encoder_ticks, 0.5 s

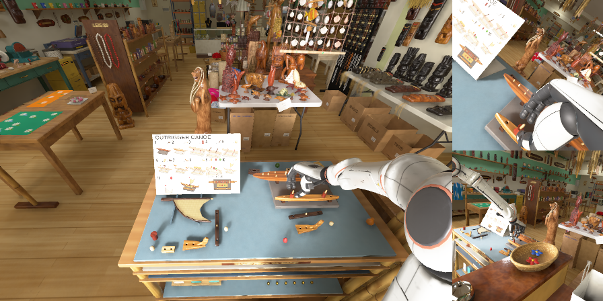R joints 1 14 116 52 35 -95, 625 110 116, 2 10 -99, 81 59 8, 26, tips 21 43 176, 33 90 178, 9 91 178, -14 57 93, -30 56 83. Torso joints 519. Base. Camera 21 190 758, 72 30 -62, 38 -92 0
2064,2213,3370,2642,2451,970,26,21,43,176,33,90,178,9,91,178,-14,57,93,-30,56,83,519,0,0,2048

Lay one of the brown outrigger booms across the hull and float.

2065,2201,3363,2608,2464,1001,26,21,43,176,33,91,178,9,91,178,-14,57,94,-30,55,84,519,0,0,2048
